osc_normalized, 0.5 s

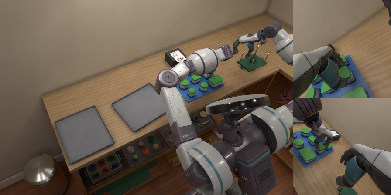R 589 -590 191, 0 0 -100, 96 29 0, 53, tips 21 21 153, 34 95 155, 9 95 154. L 676 -399 87, -1 0 -100, -100 7 1, 46, tips 21 -22 153, 34 -89 155, 9 -89 155. Base. Camera -148 640 1248, 55 -35 -76, -55 -84 -1

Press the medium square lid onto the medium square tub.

[0.000, 0.000, 0.000, 0.000, 0.000, 0.000, 0.10, 0.000, 0.000, 0.000, 0.000, 0.000, 0.000, 0.000, 0.000, 0.000, 0.001, -0.001, -0.140, 0.001, -0.001, -0.014, 0.47, 0.000, 0.000, 0.000, 0.000, 0.000, 0.000, 0.000, 0.000, 0.000, 0.000, 0.000, 0.000]
